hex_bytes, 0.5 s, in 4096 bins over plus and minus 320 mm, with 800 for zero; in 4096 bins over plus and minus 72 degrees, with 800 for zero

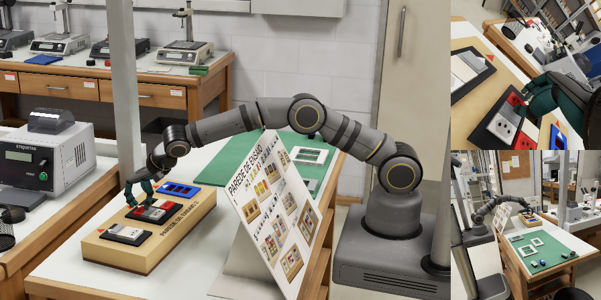R -222 708 1371, -1 100 1, -91 -1 41, 27, tips 13 21 104, 17 62 106, 3 59 105. Base. Camera 793, 0 38 93, 100 0 0

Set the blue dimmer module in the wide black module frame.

8037FB7BA80080080089380284C8068097DA8028007EA802800800800
